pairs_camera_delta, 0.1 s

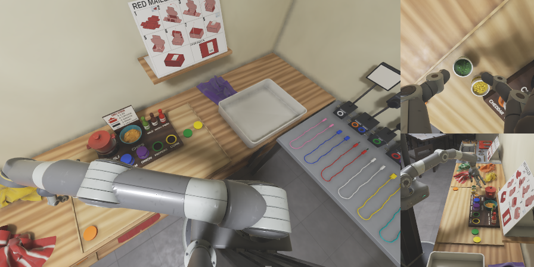R -617 258 782, -11 47 87, 20 -85 49, 60, tips 0 -46 175, 30 124 157, 0 38 177, -30 120 161. Base. Camera 922, 0 -51 -86

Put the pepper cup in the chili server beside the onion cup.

position x=-3 y=+13 z=+9 rotation rx=-0.5 ry=-0.1 rz=+0.9 grip=+2 thumb thumb_x=+0 thumb_y=+2 thumb_z=+0 index index_x=+0 index_y=+0 index_z=+0 middle middle_x=+0 middle_y=+4 middle_z=+0 ring ring_x=+0 ring_y=+6 ring_z=-5 | base forward=+0 left=+0 turn_left=+0.0
